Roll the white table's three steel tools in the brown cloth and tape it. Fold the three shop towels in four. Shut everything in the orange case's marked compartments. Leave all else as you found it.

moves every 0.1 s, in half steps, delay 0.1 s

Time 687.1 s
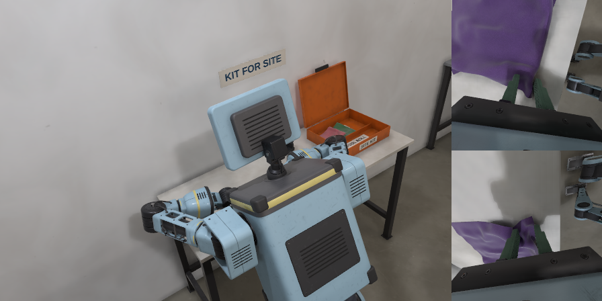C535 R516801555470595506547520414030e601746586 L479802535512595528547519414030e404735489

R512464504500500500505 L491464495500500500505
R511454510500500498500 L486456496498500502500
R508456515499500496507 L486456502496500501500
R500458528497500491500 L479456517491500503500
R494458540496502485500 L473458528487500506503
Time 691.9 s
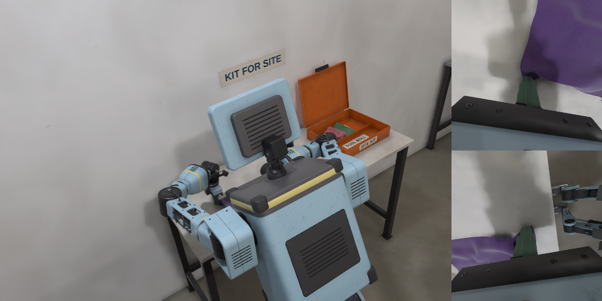C535 R521804556500600500548500412000e590743589 L450804572500600499548499412000e417733506

R505502497 L486504512
R505502497 L486504512
R503504496 L486504512
R503502496 L488504512
R505502495 L488504512
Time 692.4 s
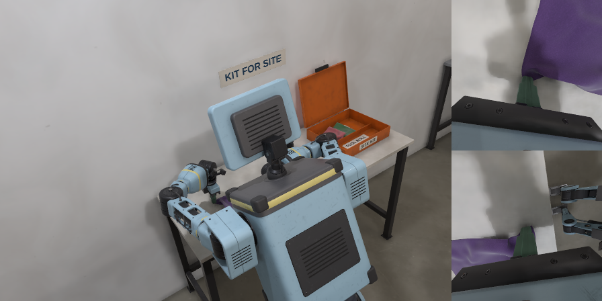C535 R521804555500600500548501412000e591743589 L447804575501600499548499412000e419734507

L486504512
R505502497 L486504512
R505504497 L486504512
R503502496 L488504512
R503502496 L488504510
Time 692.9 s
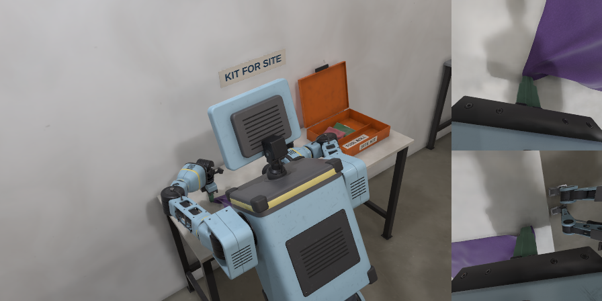C535 R522804554500600500548500412000e591743588 L444804578500600500548499412000e420734508

R503502494 L486504512
L489504508
R502504498 L493504505
hold
hold
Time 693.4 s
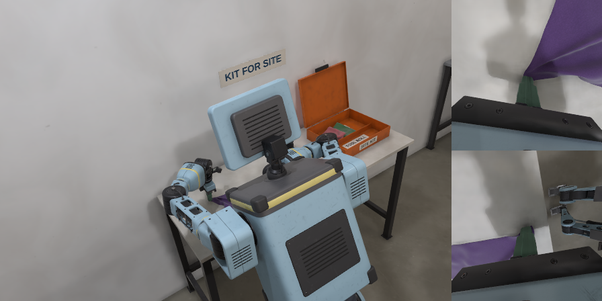C535 R523804554500600500548501412000e591743588 L442804580500600500547499412000e421734509

hold
R500492500 L500492500
R498482502 L500480498
R493472509 L505470493
R490470515 L511468483
R484468528 L517468470
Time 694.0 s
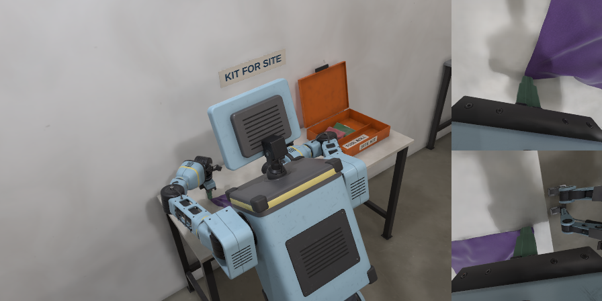C535 R522800555500600500548500412000e591742589 L443800579500600500548500412000e420732508

R478466541 L520468459
R472464552 L526466449
R467462558 L529468442
R464462563 L532466438
R463464567 L532468438500500500500
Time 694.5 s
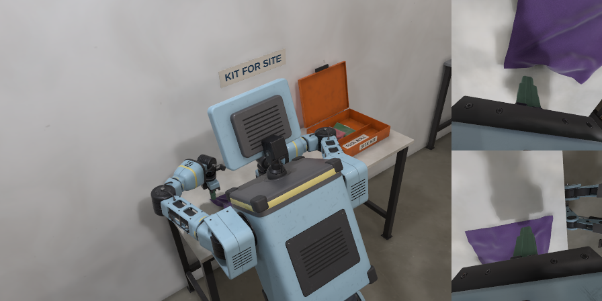C535 R515790567500600500548500412000e589736590 L450791566500600500548500412000e413727502

R466470566 L531470440
R466476564e473480502 L532474438
R467484560500500500500e471482502 L532482438
R468490554 L531490440500500500500e488484484
R473496546 L531496446
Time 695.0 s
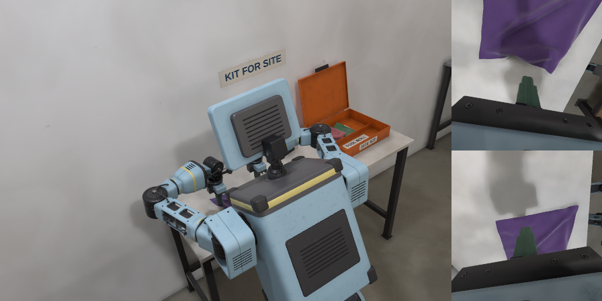C535 R505783584501600500548499412000e583731590 L459784550500600500548500412000e407723495

R478500539 L527498454
R486500526 L519500469
R491500517 L511500481
R495500509 L505500491
hold
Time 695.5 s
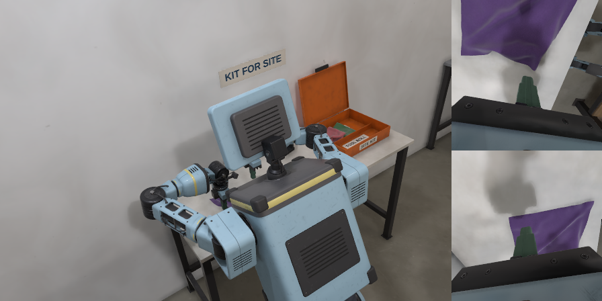C535 R501783592501600500548499412000e578731590 L465784541500600500548500412000e406721493

hold
hold
R495520509 L504518503
R489538521 L509538507
R486546526 L513546510
R488542526 L513544508
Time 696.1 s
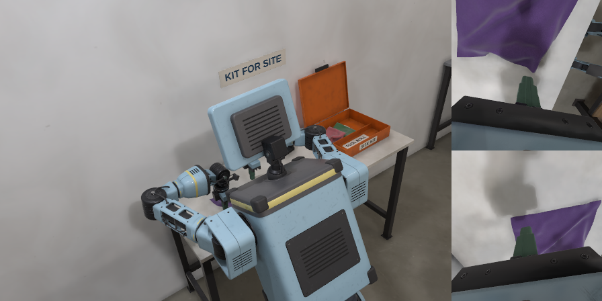C535 R500787594500600500548500412000e576733590 L465788541500600500548499412000e407723494

R488542523 L511542508
R489540519 L509540505
R492534513 L507534505
R497530508 L504530503
R497524504 L502524500
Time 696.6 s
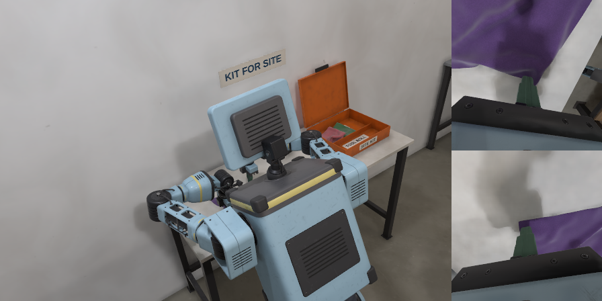C535 R497799600501600500548499412000e572739589 L468799543500600499548499412000e409730497

R500522500 L500522500
R500518500 L500518500
R500514502 L500512500
R500508500 L500508500
R500504500
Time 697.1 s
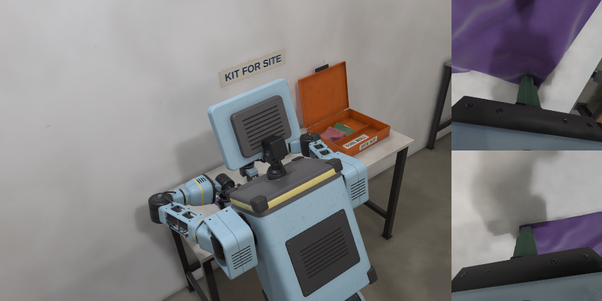C535 R496803600501600500548500412000e572740589 L468804543500600499548499412000e410733498

R500502500 L500502500
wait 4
R500502500 L500504500
hold
R500504500 L500502500
hold
hold
L498504498
R500502502 L497504491
R499502504 L496504487
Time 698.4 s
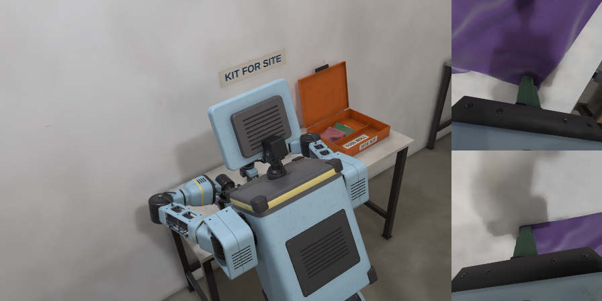C535 R496804600500600500548500412000e572741589 L468804543500600500548500412000e410733497

R501504504 L496502485
R501504504 L496504487
R501502506 L496504487
L496504485
R499504504 L496504485
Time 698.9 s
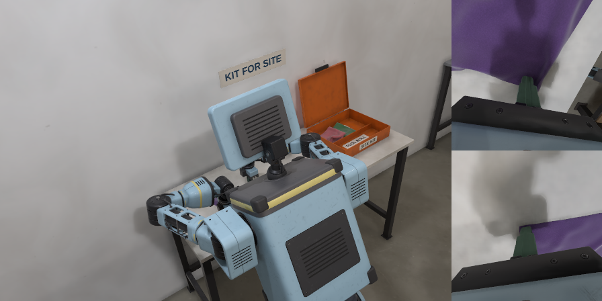C535 R497804601500600500548500412000e572741589 L467804539500600500548500412000e408733495

R499504504 L494504485
R501502506 L494504487
L496504487
R501504506 L496504485
L496504487
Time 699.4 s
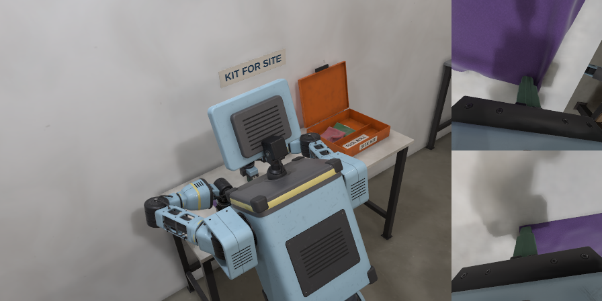C535 R497804602500600500548500412000e572741589 L467804536500600500548500412000e406733493

hold
hold
hold
R500492500 L500494500
R500478498500500500514 L500482502500498500514
R501468492500500500506 L499472506500500500506
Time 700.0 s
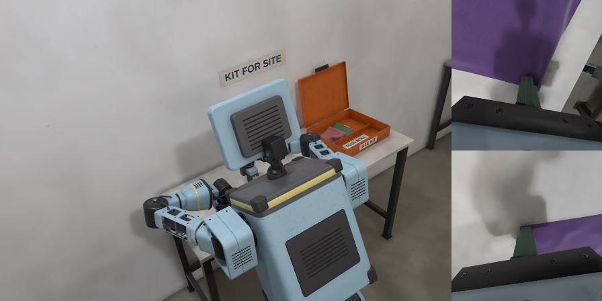C535 R497802602500600500548500412006e572740589 L466803535500600500548499412008e405732492

R506464485500500500504 L497468510500500500500
R512460474 L495462517500500500507
R518456464500500500509 L493458521500500500516
R523452455 L490450529
R526450449498500500509 L487448532500500502510
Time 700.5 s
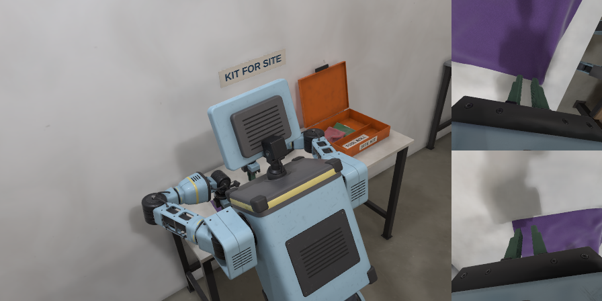C535 R500792596500600500548500412019e576736590 L465793539501600500548500412018e406728493

R528450450 L487446534
R528450452500500500508 L487448534500500500507e507468507
R523454453 L487452532e511470510
R520460461 L490460525500500500503
R514474472 L493472519
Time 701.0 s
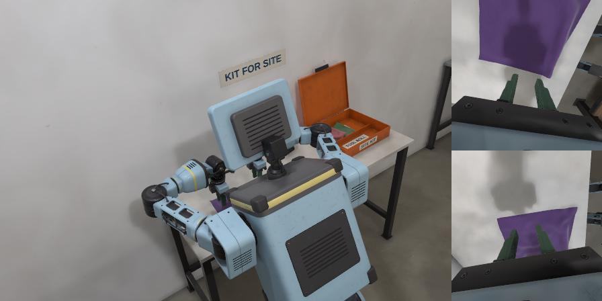C535 R507778582500600500548500412036e583729590 L461779549500600500548500412038e408719495

R509484483 L496482514
R503492492 L497492506
L498498502
R500500498
hold
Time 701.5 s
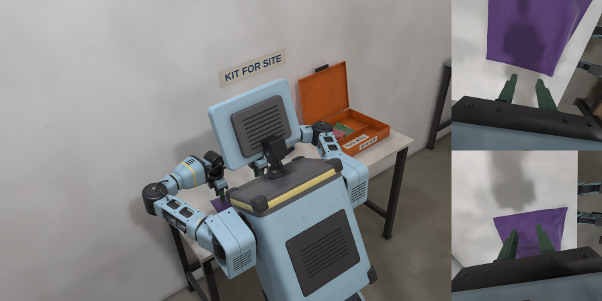C535 R508776579500600500548500412036e584728591 L460776551500600500548500412038e408718495

R500506500 L500504500
R498528498498502502500 L499526504500500498500
R495552493497504504500 L499552506501502496500
R495562491497504504500 L499564508501504496500
R493564491497504506500 L497564508503504494500
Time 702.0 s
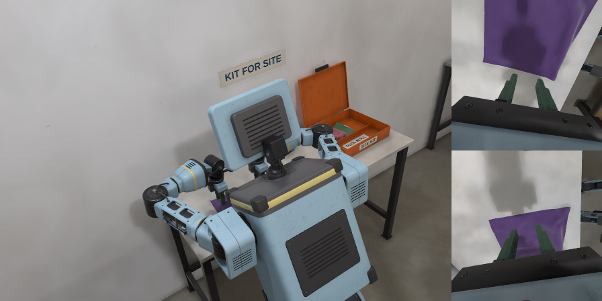C535 R508783578498600499546499411036e585732590 L460784551502600500547500412038e408722495

R495564491497504506500e507528497 L499564508503504494500
R495562491499504504500 L499562508503504496500
R497548495499502504500 L499550506
R498534498 L500534502502500498500
R500528500 L500528500
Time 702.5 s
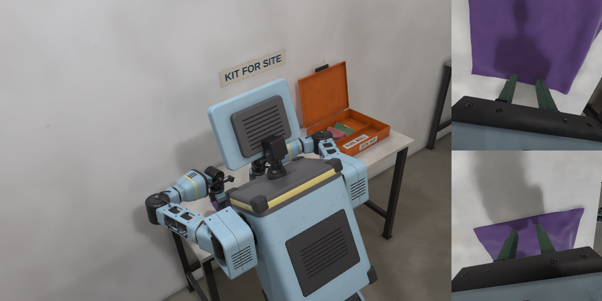C535 R507799577495600497544500410036e586740589 L460800553505600502545500410038e408732495

R500526500 L500526498
R500522500 L500522500e504504503
R500516500 L500514502
L500508500
L500504498500500500497
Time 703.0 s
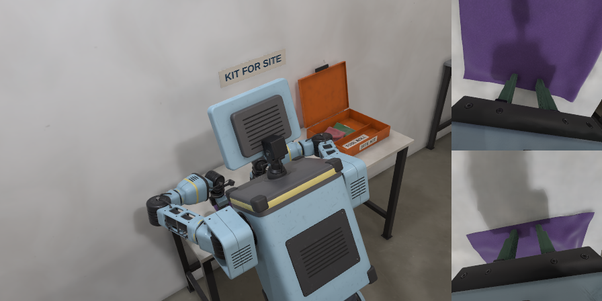C535 R507804577494600497544500410036e586743589 L459804553505600503545500411038e408733495

hold
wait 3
R500502500
R500504500 L500504500500500500503
hold
R500506500 L500506500
